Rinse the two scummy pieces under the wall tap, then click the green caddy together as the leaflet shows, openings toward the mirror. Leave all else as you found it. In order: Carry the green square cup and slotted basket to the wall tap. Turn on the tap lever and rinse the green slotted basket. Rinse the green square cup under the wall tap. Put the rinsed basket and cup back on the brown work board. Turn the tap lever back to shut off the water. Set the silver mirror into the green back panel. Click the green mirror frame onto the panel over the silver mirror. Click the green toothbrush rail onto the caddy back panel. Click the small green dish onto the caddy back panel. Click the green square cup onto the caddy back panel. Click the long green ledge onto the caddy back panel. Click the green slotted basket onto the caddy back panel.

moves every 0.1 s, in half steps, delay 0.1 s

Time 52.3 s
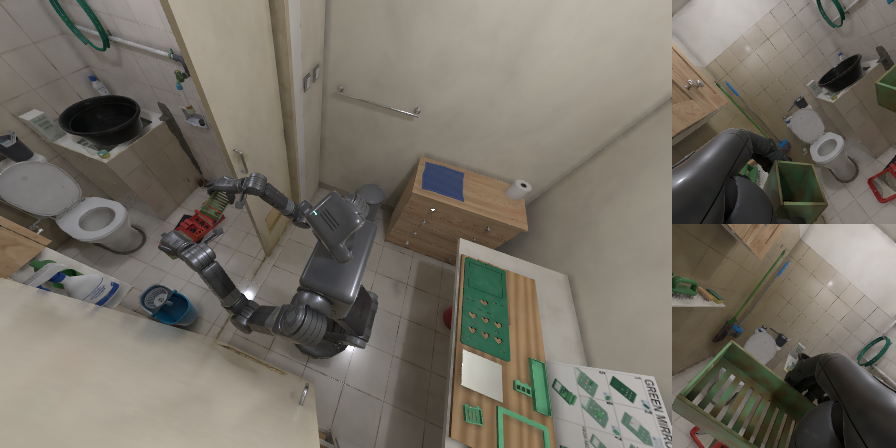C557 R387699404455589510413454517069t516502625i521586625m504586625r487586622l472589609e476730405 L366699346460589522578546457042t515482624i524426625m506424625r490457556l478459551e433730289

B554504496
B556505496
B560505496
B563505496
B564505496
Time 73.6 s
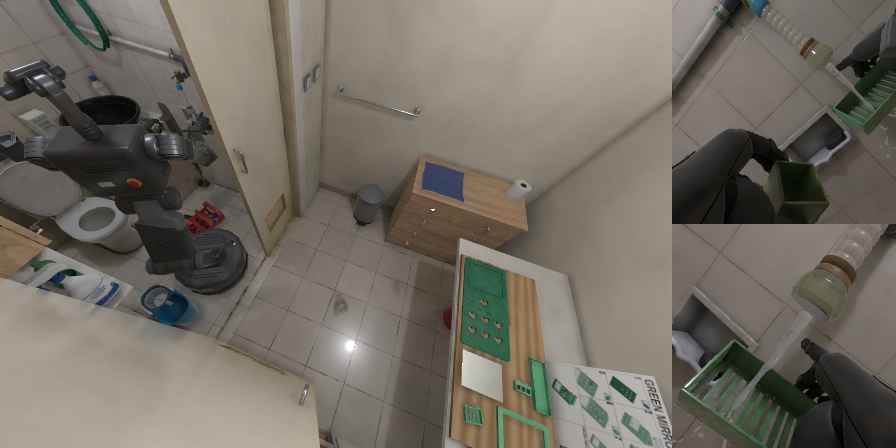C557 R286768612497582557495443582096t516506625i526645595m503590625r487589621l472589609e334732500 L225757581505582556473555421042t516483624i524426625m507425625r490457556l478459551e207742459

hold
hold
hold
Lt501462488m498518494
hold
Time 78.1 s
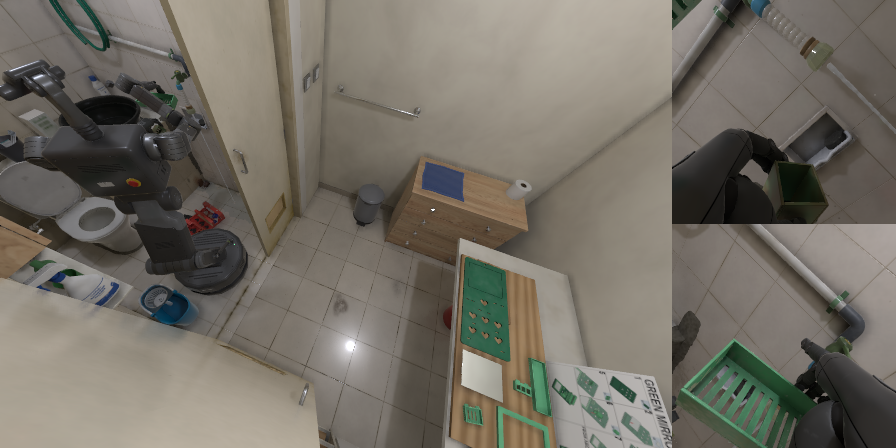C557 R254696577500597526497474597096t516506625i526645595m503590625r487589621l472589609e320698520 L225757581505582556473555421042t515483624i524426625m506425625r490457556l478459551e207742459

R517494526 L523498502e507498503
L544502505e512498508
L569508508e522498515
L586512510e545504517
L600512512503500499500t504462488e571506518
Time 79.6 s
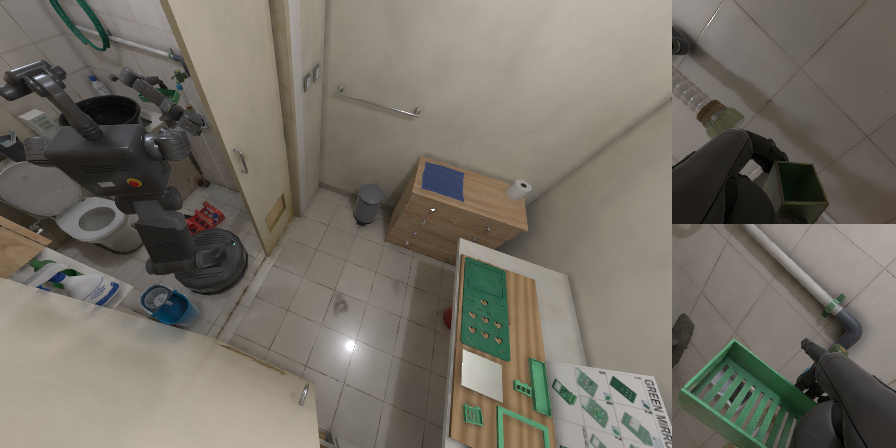C557 R257695582499597526497474597096t516506625i526645595m503590625r487589621l472589609e321697521 L276764599505582557473556422042t516483624i524426625m506425625r490457556l478459551e239730481

L508492506
L500492496
hold
Le491494505
L499500497
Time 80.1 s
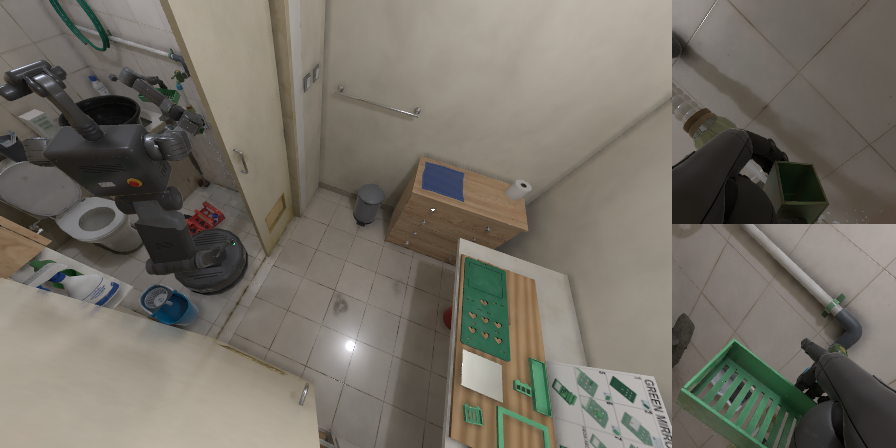C557 R257695581499597526497474597096t516506625i526645595m503590625r487589621l472589609e321697521 L278763601505582557473556422042t516483624i524426625m506425625r490457556l478459551e239728483

L498500499
L497502501e494492508
L497502501t502462488m500518494e493490510
L497502501e493490510
L498500499
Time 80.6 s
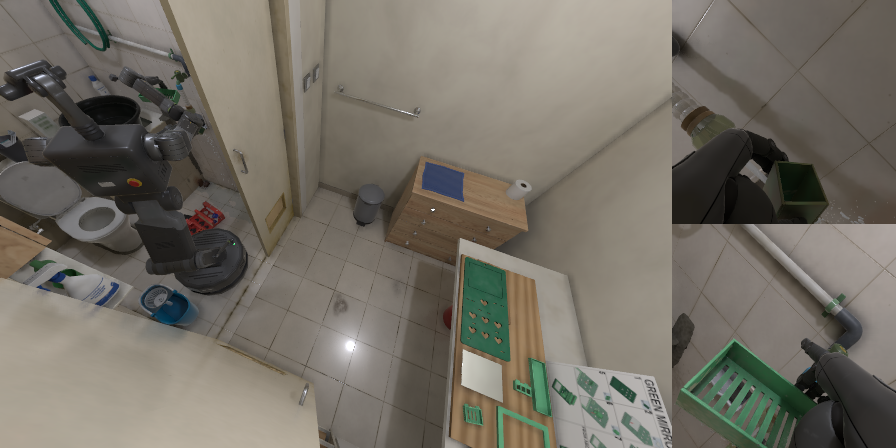C557 R257695581499597526497474597096t516506625i526645595m503590625r487589621l472589609e321697521 L278764602505582557473556422042t515483624i524426625m506425625r490457556l478459551e237727484

L498500499
hold
L502496496e493494506
L502492496e489494506
L501490494e487496505
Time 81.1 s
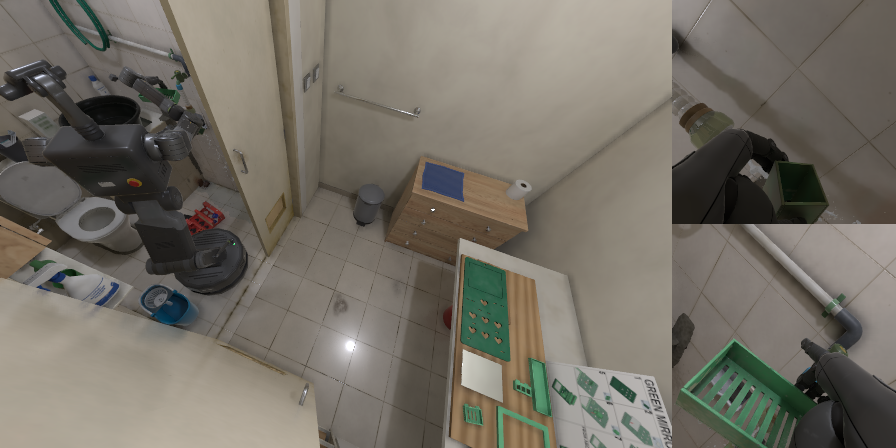C557 R257695581499597526497474597096t516506625i526645595m503590625r487589621l472589609e321697521 L278765602505582557473556422042t515483624i524426625m506425625r490457556l478459551e237726485

L501490494e489498504
L501492494e491496505
Le493496506
L502494496
hold
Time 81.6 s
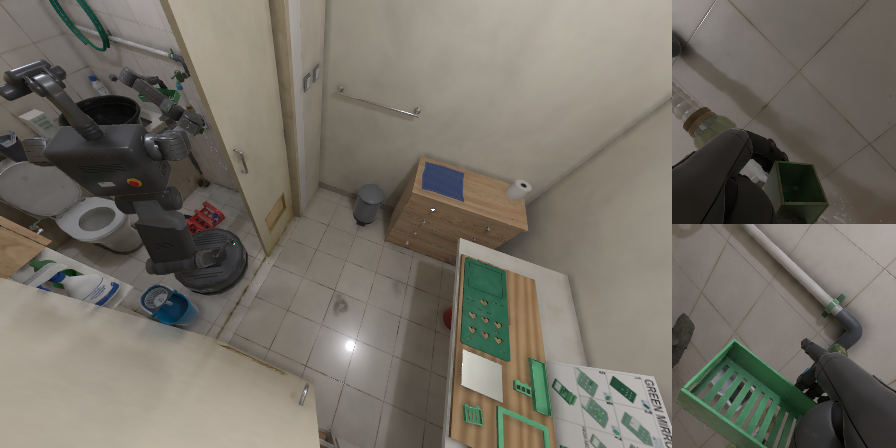C557 R257695581499597526497474597096t516506625i526645595m503590625r487589621l472589609e321697521 L278763601505582557473556422042t515483624i524426625m506425625r490457556l478459551e233726486

L499498497e495492506
L498502499e496490509
Le496490509
L498500499
hold
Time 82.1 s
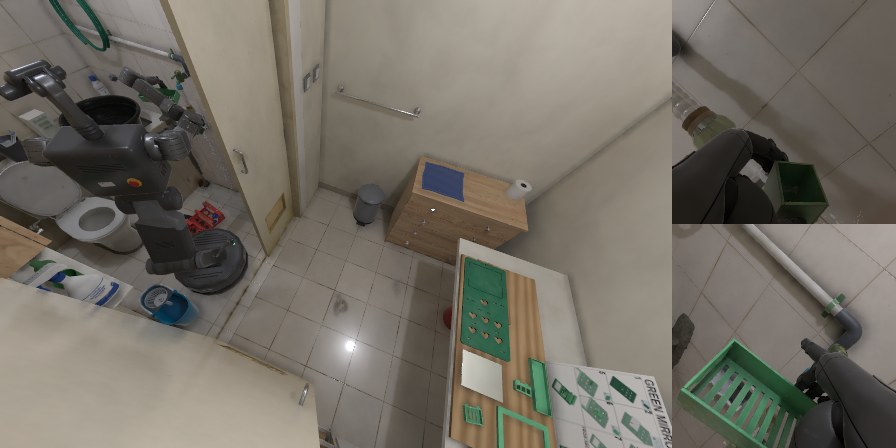C557 R257695581499597526497474597096t516506625i526645595m503590625r487589621l472589609e321697521 L278764602505582557473556422042t515483624i524426625m506425625r490457556l478459551e232724487

hold
hold
L501498498
L500500500
L500500500e500490509
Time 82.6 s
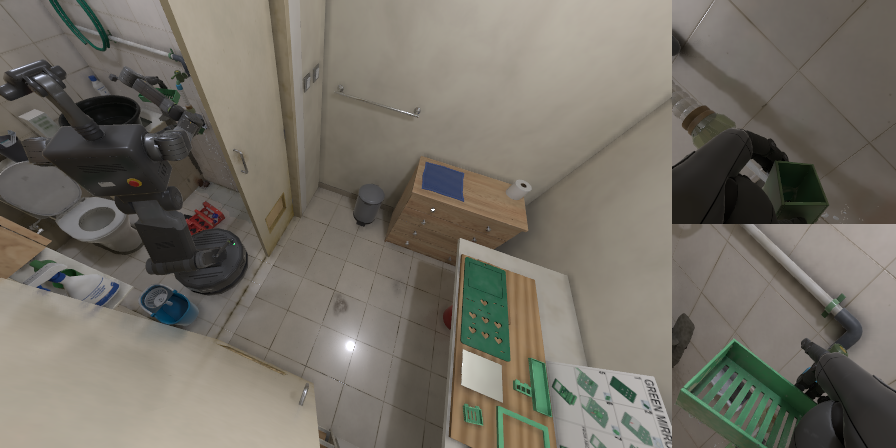C557 R257695581499597526497474597096t516506625i526645595m503590625r487589621l472589609e321697521 L278764602505582557473556422042t515483624i524426625m506425625r490457556l478459551e232724487

L498500499e496490509
Le494490508
L499496497
L502492496
L503492495e491494505
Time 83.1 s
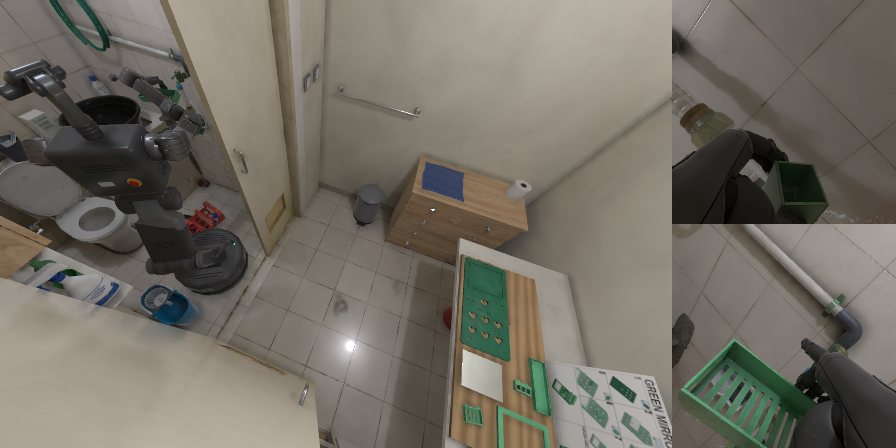C557 R257695581499597526497474597096t516506625i526645595m503590625r487589621l472589609e321697521 L277765602505582557473556422042t515483624i524426625m506425625r490457556l478459551e231723488

L503492495e488494507
L501492494e488494507
Le493494506
L502492496
hold
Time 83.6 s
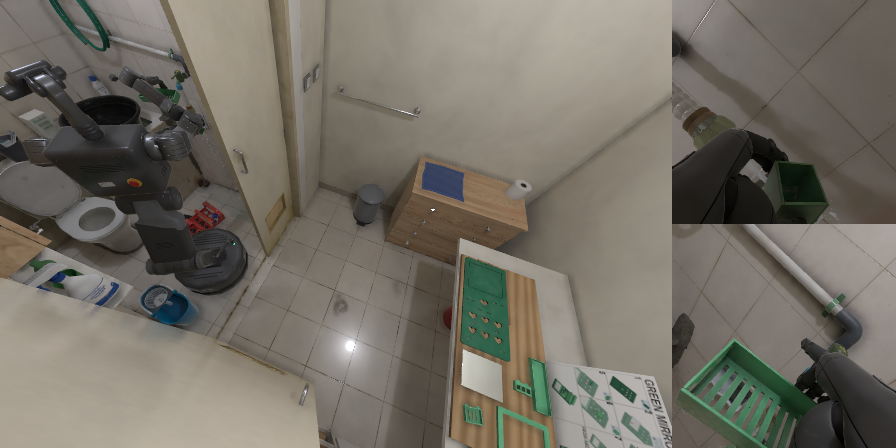C557 R257695581499597526497474597096t516506625i526645595m503590625r487589621l472589609e321697521 L278763601505582557473556422042t515483624i524426625m506425625r490457556l478459551e229722489

L499498497e497492507
L498502499e498490508
L497502501e500488509
L497504501e504490506
Le504492506
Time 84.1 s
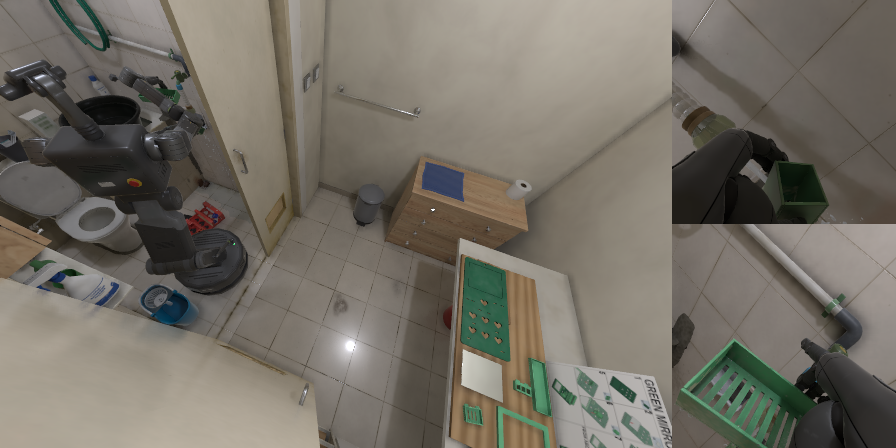C557 R257695581499597526497474597096t516506625i526645595m503590625r487589621l472589609e321697521 L278764602505582557473556422042t515483624i524426625m506425625r490457556l478459551e228720490

L498500499
hold
Le498490508
L502496496
L500494496
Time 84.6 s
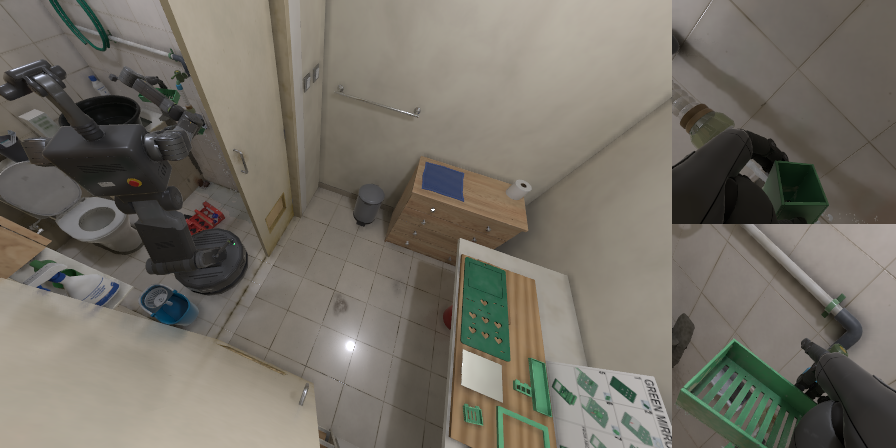C557 R257695581499597526497474597096t516506625i526645595m503590625r487589621l472589609e321697521 L278765602505582557473556422042t515483624i524426625m506425625r490457556l478459551e228718491

L503492495e493492506
L501492494e491488509
L503492495e492488507
hold
hold
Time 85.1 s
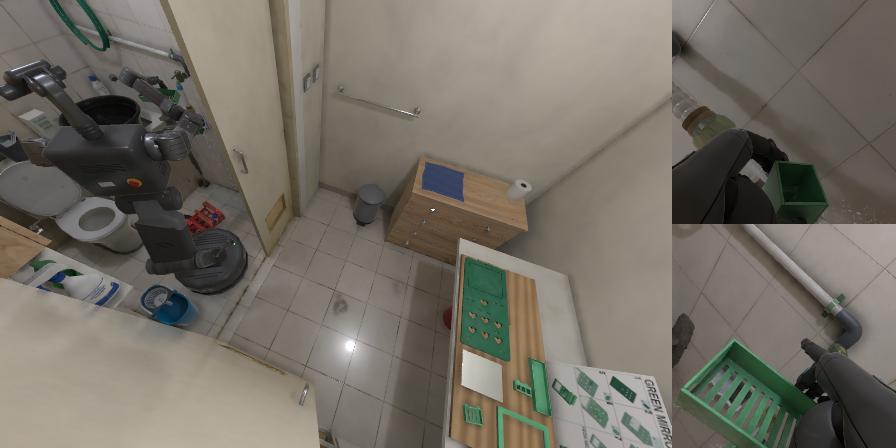C557 R257695581499597526497474597096t516506625i526645595m503590625r487589621l472589609e321697521 L278764601505582557473556422042t515483624i524426625m506425625r490457556l478459551e226717492

L499496497
hold
hold
hold
hold
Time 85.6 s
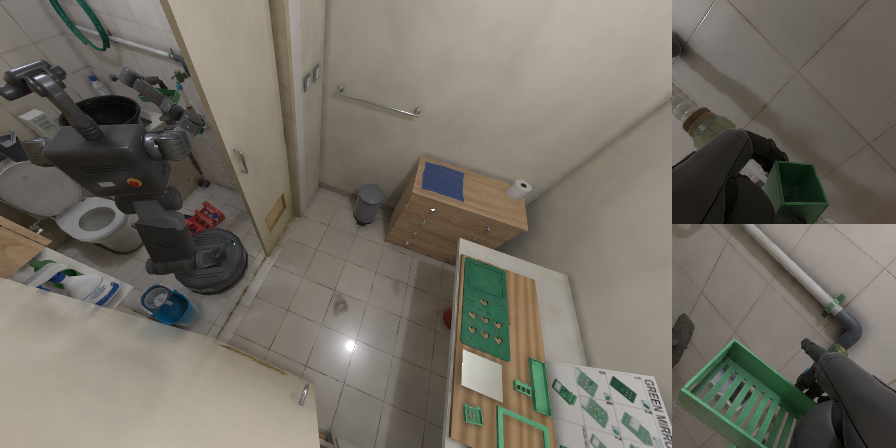C557 R257695581499597526497474597096t516506625i526645595m503590625r487589621l472589609e321697521 L278764601505582557473556422042t515483624i524426625m506425625r490457556l478459551e226717492

hold
hold
hold
hold
hold
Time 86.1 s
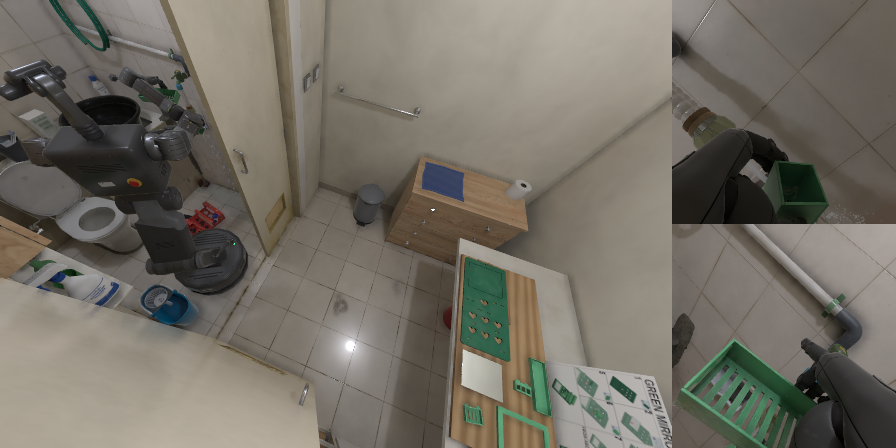C557 R257695581499597526497474597096t516506625i526645595m503590625r487589621l472589609e321697521 L278764601505582557473556422042t515483624i524426625m506425625r490457556l478459551e226717492

hold
hold
Lt504462488i498519495
hold
hold
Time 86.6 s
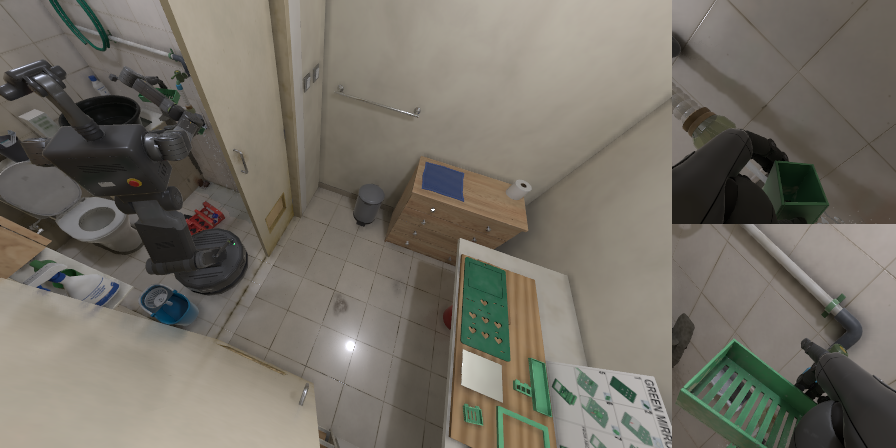C557 R257695581499597526497474597096t516506625i526645595m503590625r487589621l472589609e321697521 L278764601505582557473556422042t515483624i524426625m506425625r490457556l478459551e226717492

hold
hold
hold
hold
hold
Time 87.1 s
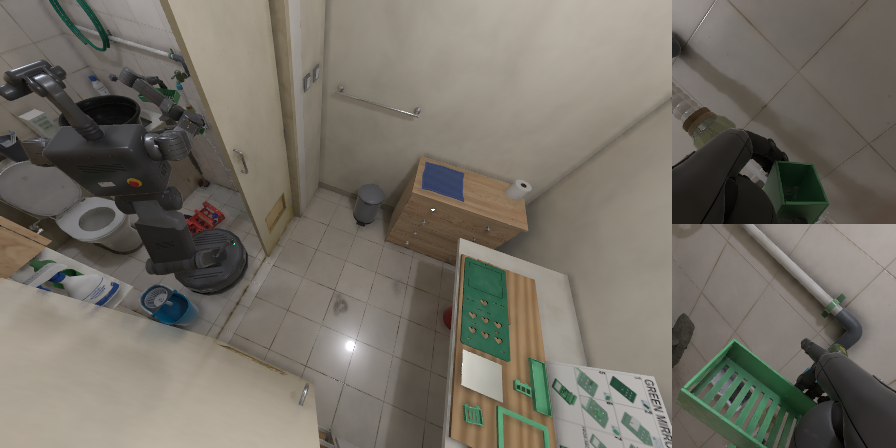C557 R257695581499597526497474597096t516506625i526645595m503590625r487589621l472589609e321697521 L278764601505582557473556422042t516483624i524426625m506425625r490457556l478459551e226717492

hold
hold
hold
hold
hold
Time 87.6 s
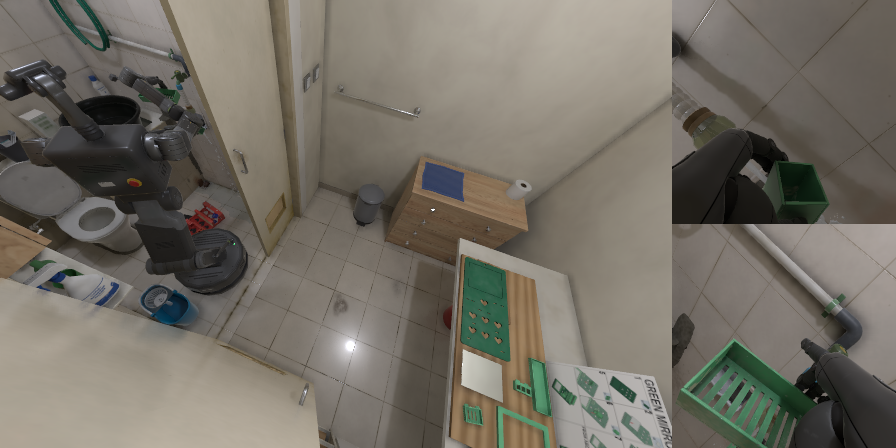C557 R257695581499597526497474597096t516506625i526645595m503590625r487589621l472589609e321697521 L278764601505582557473556422042t516483624i524426625m506425625r490457556l478459551e226717492

hold
hold
hold
hold
hold
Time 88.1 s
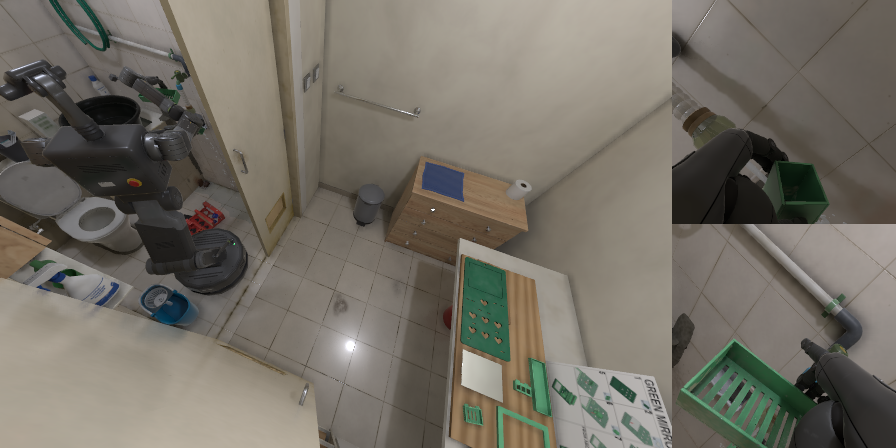C557 R257695581499597526497474597096t516506625i526645595m503590625r487589621l472589609e321697521 L278764601505582557473556422042t516483624i524426625m506425625r490457556l478459551e226717492

hold
hold
hold
Lt502462488m499518495
hold
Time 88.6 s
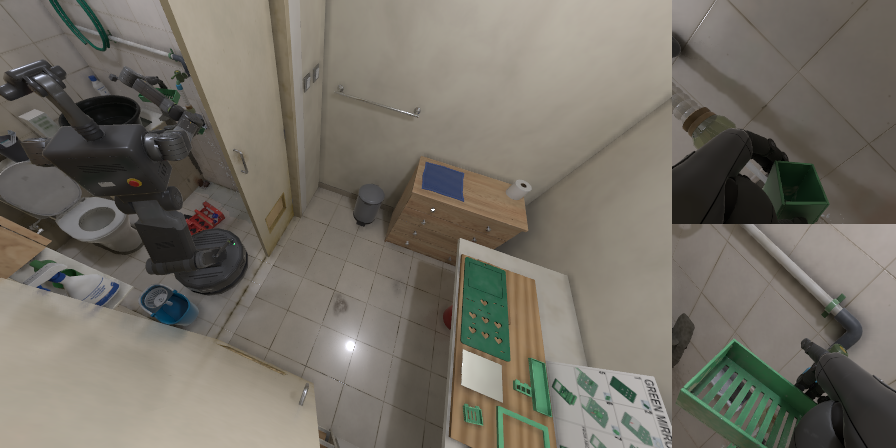C557 R257695581499597526497474597096t516506625i526645595m503590625r487589621l472589609e321697521 L278764601505582557473556422042t516483624i524426625m506425625r490457556l478459551e226717492

hold
hold
hold
hold
hold
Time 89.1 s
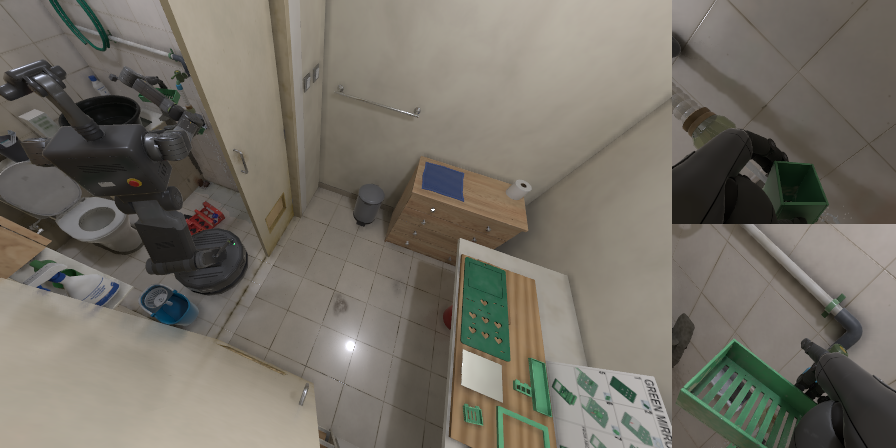C557 R257695581499597526497474597096t516506625i526645595m503590625r487589621l472589609e321697521 L278764601505582557473556422042t515483624i524426625m506425625r490457556l478459551e226717492

hold
hold
hold
hold
hold
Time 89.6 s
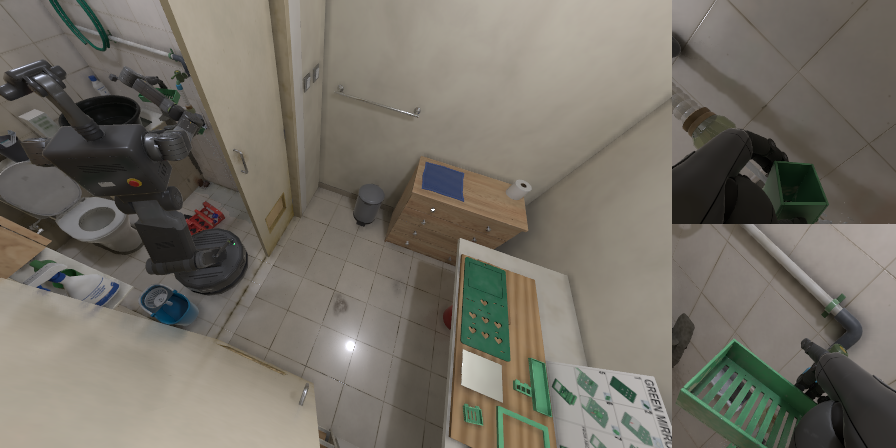C557 R257695581499597526497474597096t516506625i526645595m503590625r487589621l472589609e321697521 L278764601505582557473556422042t515483624i524426625m506425625r490457556l478459551e226717492

hold
hold
hold
hold
hold
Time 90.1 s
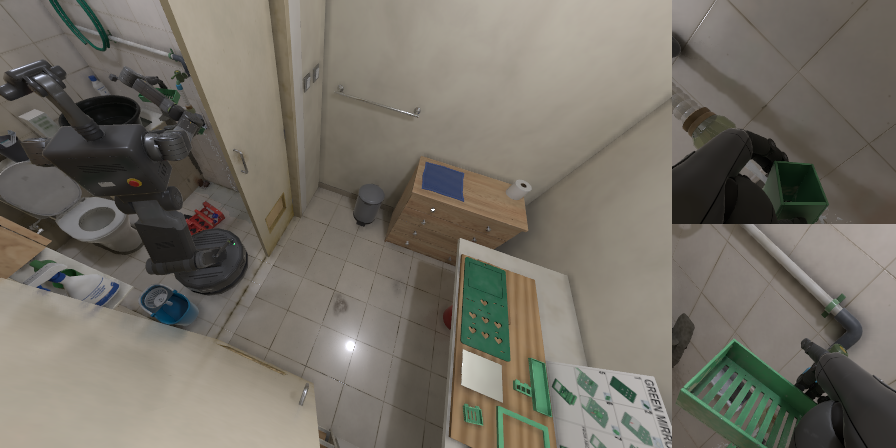C557 R257695581499597526497474597096t516506625i526645595m503590625r487589621l472589609e321697521 L278764601505582557473556422042t515483624i524426625m506425625r490457556l478459551e226717492

hold
hold
hold
hold
hold
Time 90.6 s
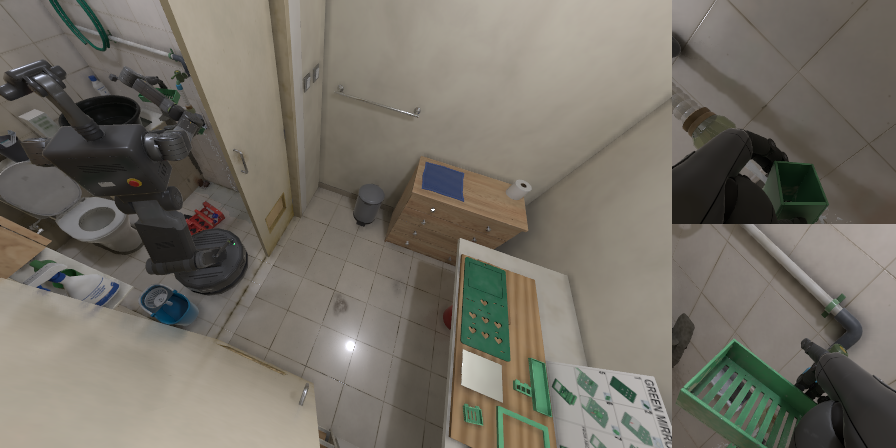C557 R257695581499597526497474597096t516506625i526645595m503590625r487589621l472589609e321697521 L278764601505582557473556422042t515483624i524426625m506425625r490457556l478459551e226717492

hold
hold
hold
R501498498
R508498506
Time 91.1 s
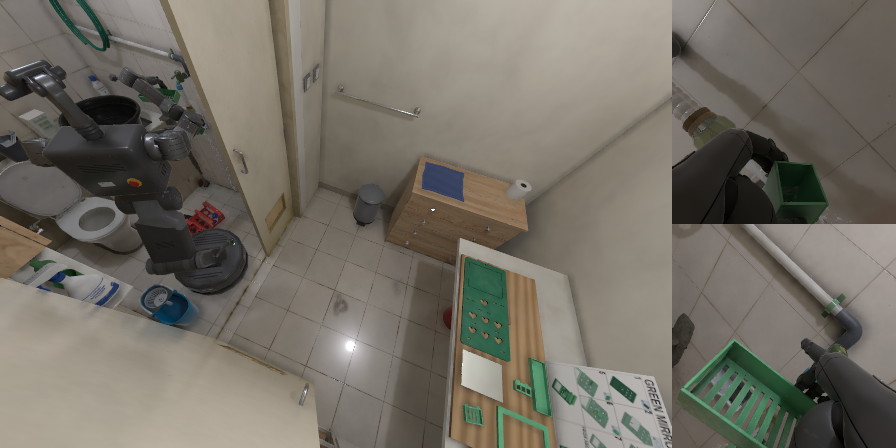C557 R257695581499597526497474597096t516506625i526645595m503590625r487589621l472589609e321697521 L278764601505582557473556422042t515483624i524426625m506425625r490457556l478459551e226717492

R518500513
R528500524
R537502530
R539502534
R541504530
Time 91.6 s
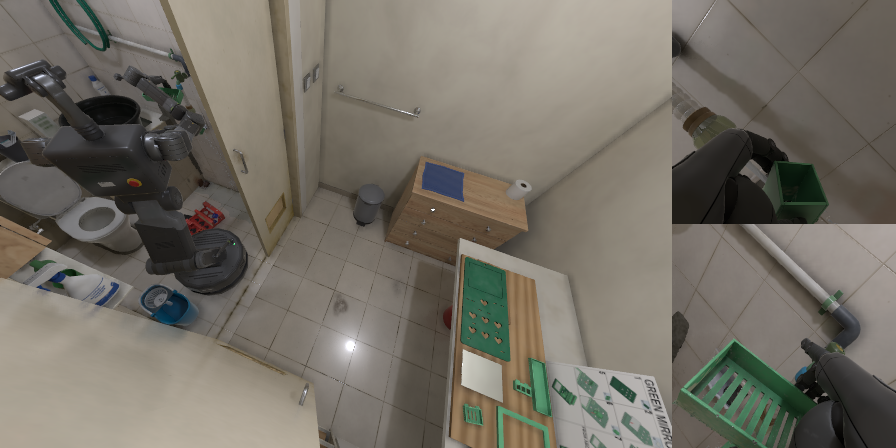C557 R262696587499597526497474597096t516506625i526645595m503590625r487589621l472589609e325697522 L278764601505582557473556422042t515483624i524426625m506425625r490457556l478459551e226717492

R539502512500498500500
R539498492500496500500
R538496480501494498500
R541498479501494498500e550506501
R542498486500494500500e552502502
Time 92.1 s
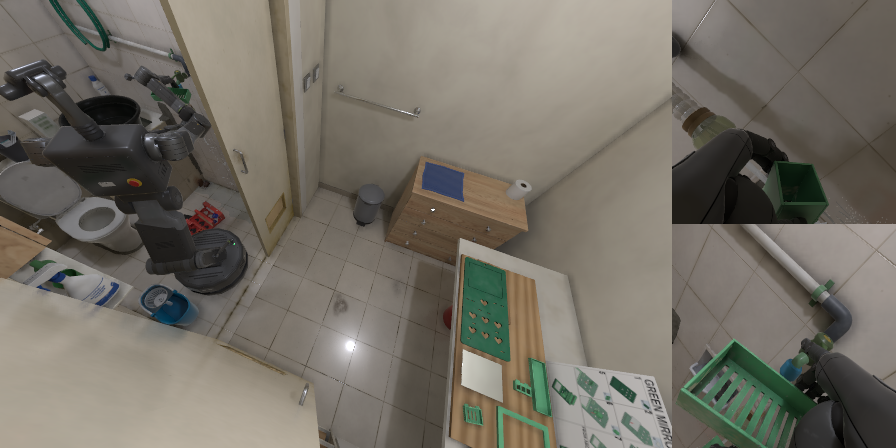C557 R271697588499597526495474596096t516506625i526645595m503590625r487589621l472589609e332699522 L278764601505582557473556422042t515483624i524426625m506425625r490457556l478459551e225717492

R544498492500494500500
R543496498500494500500
R545496503500494500500i498503496
R543496507i496503496
R540496508500496500500i495503496 L497496496
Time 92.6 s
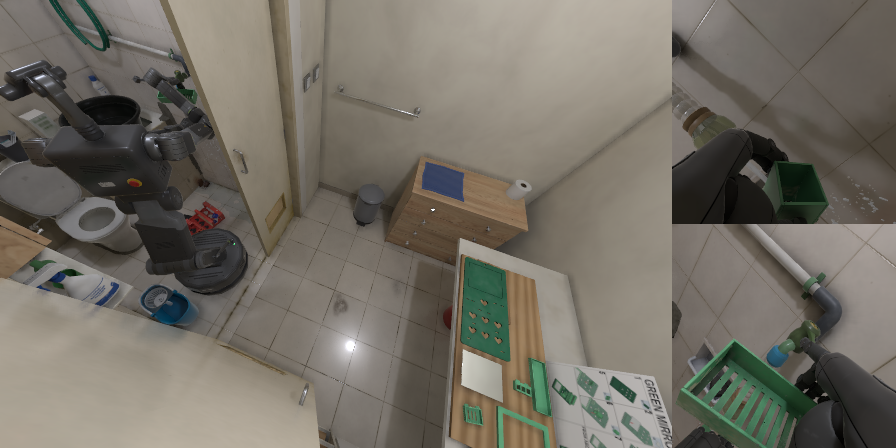C557 R281697587497597526489474596096t516506625i528646594m503590625r487589621l472589609e345701521 L278764601505582557473556422042t515483624i524426625m506425625r490457556l478459551e225717492

R526496506i493503495 L481492484e465496499
R512498499i492503495 L460486468
R499502475499502502500 L433478449
R493506450501500503500 L415472436
R489510439508494502500i508501499 L403462428
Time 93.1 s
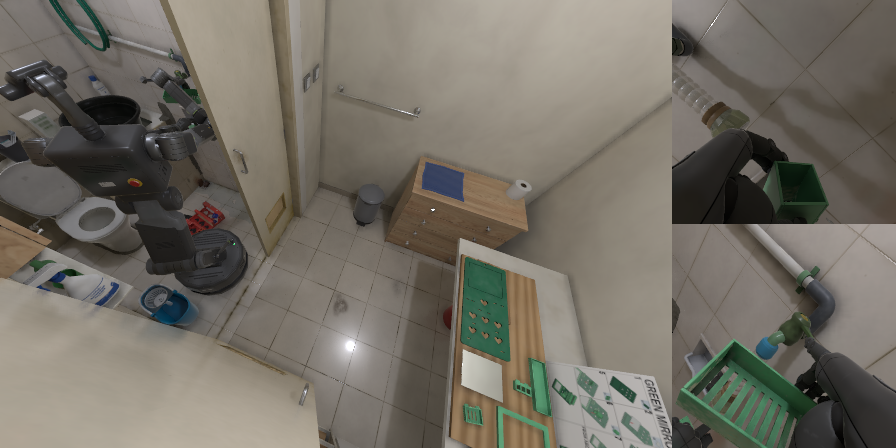C557 R286697586497597526487474596096t516506625i520648590m503590625r487589621l472589609e348703520 L270761595505582557473556422042t515483624i524426625m506425625r490457556l478459551e207718488

R484514448514486502500i508500501 L404450426498498499500e375476456
R484516477521478503500i505499501 L413430432496494498500e385458462
R486516502524474505500i500498502 L423410442495490497500e403444472
R491512515522478504500i499497504 L441392452493488497500e423438481
R494508513518482504500i499496505 L453384460493486497500e438434491
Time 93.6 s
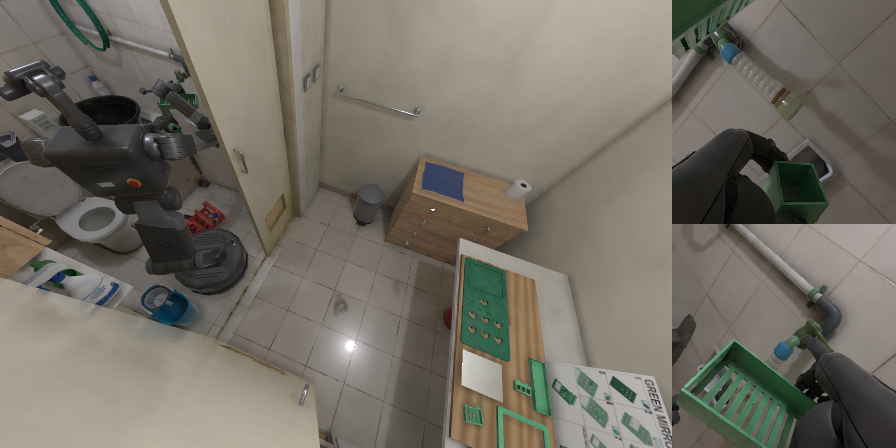C557 R282701580490592539475460588096t516506625i527647593m503590625r487589621l472589609e355711515 L249746579504583556477555420042t515483624i524426625m506425625r490457556l478459551e182709479

R497502507 L459374465493486497500e449430496
L459374465493486497500e457430497
R499496497502500501500 L459372465493486497500t501463488m500518493e462430496
L459374465494484495500e467428495
L461374466493484497500e471430495
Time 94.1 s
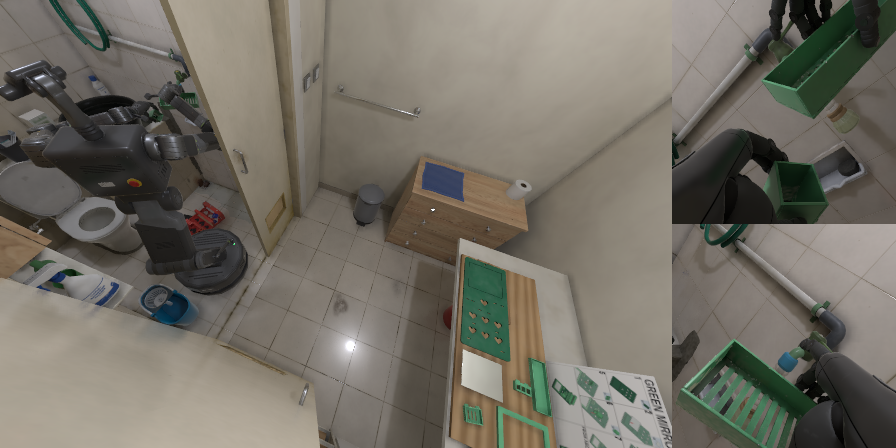C557 R281702582486589543470454584095t516506625i526643597m503590625r487589621l472589609e357712514 L240720571501585552488552415042t515483624i524426625m506425625r490457556l478459551e173696478

L463378467493486497500e479432497
L465388470493488497500
L468404474495488497500t504463488i498518495m499519494
L477426478495492497500
L484446483496494498500
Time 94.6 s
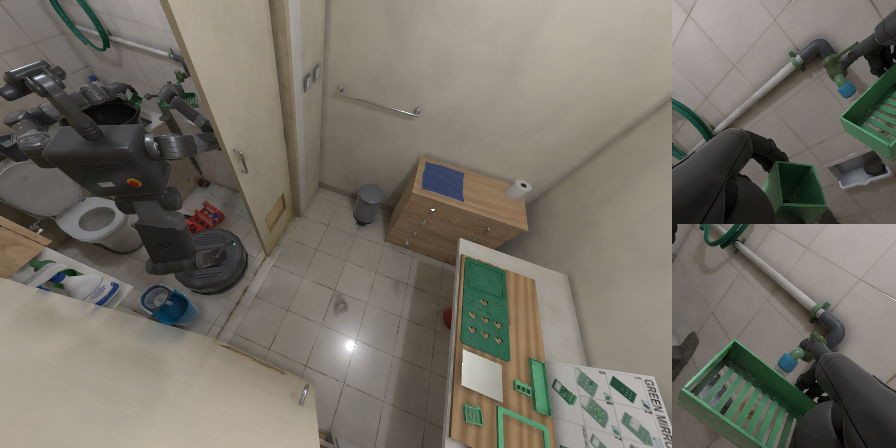C557 R281702582486589544470454584095t516506625i526643597m503590625r487589621l472589609e357712514 L230693564498588547500547412042t513483624i524426625m507425625r490457556l478459551e167681476

L491468491
hold
hold
Lt505463489
hold
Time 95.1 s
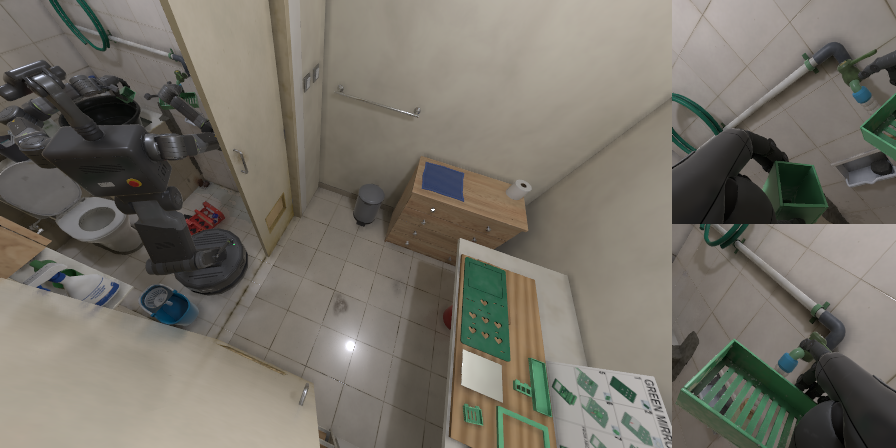C557 R281702582486589544470454584095t516506625i526643597m503590625r487589621l472589609e357712514 L228686562498589546502546411042t514483624i524427625m507425625r490457556l478459551e166677476

L502498496
hold
Lt504462488
hold
hold
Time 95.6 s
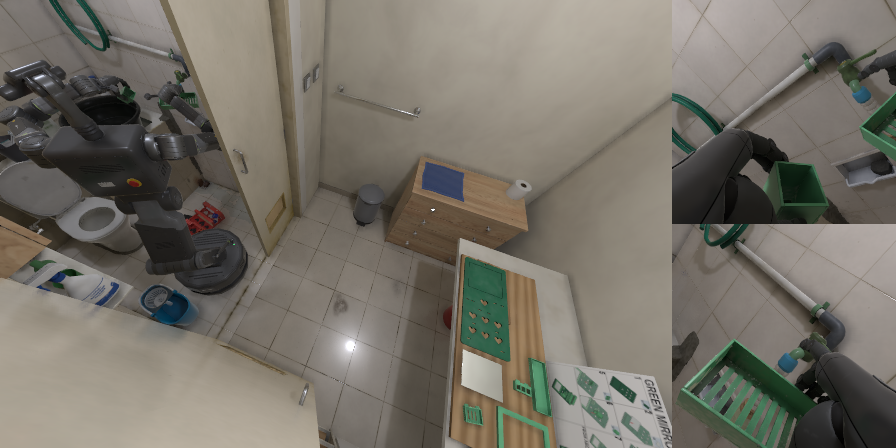C557 R281702582486589544470454584095t516506625i526643597m503590625r487589621l472589609e357712514 L228686562497589546502546411042t515483624i524427625m507425625r490457556l478459551e166677476

hold
hold
hold
hold
hold
